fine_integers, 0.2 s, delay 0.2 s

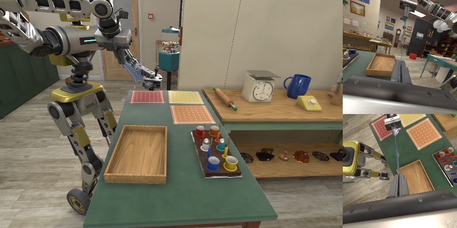R 420 -135 387, -13 49 -86, 96 27 0, 2. L 343 150 183, 26 -96 9, -97 -26 0, 2. Base. Camera 909 -700 543, -38 80 -46, 89 45 4
42021,-13476,38656,-16190,-21461,-4413,161,34289,14981,18284,13240,-10176,14519,163,0,0,0

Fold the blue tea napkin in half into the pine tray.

41863,-12916,38255,-16242,-21476,-4408,0,34504,14412,18612,13287,-10177,14499,0,2,2,3
